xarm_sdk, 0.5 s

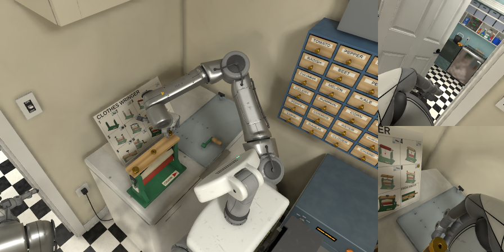R 530 -165 246, 0 1 -100, 40 -92 -1, 17, tips 16 34 133, 27 68 135, 6 67 134, -11 44 66. L 606 422 375, 62 -65 -44, -69 -72 7, 104, tips 9 10 133, 25 -112 135, 6 -113 135, -11 -113 131. Base. Camera -74 334 1124, 47 -49 -73, -71 -70 1
right.set_servo_cartesian([529.8, -165.1, 246.1, -179.6, 0.0, 23.7])
right.set_gripper_position(138)
right.move_thumb(16.0, 34.3, 133.3)
right.move_index(27.1, 67.6, 134.6)
right.move_middle(6.1, 67.1, 133.8)
right.move_ring(-10.8, 43.6, 66.4)
left.set_servo_cartesian([605.6, 422.5, 375.4, 170.8, -63.6, -35.7])
left.set_gripper_position(850)
left.move_thumb(8.8, 9.9, 133.1)
left.move_index(24.9, -112.4, 134.9)
left.move_middle(6.5, -112.6, 135.3)
left.move_ring(-11.4, -113.2, 131.3)
base.move(0.0, 0.0, 0.0)

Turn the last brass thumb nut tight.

right.set_servo_cartesian([531.3, -165.6, 246.6, -179.8, 0.2, -38.5])
right.set_gripper_position(25)
right.move_thumb(15.9, 47.4, 129.5)
right.move_index(24.2, 60.8, 133.1)
right.move_middle(6.5, 63.0, 132.7)
right.move_ring(-10.8, 44.8, 61.6)
left.set_servo_cartesian([605.7, 421.9, 375.6, 171.0, -63.6, -36.0])
left.move_middle(6.5, -112.5, 135.3)
base.move(0.1, -0.1, 0.0)
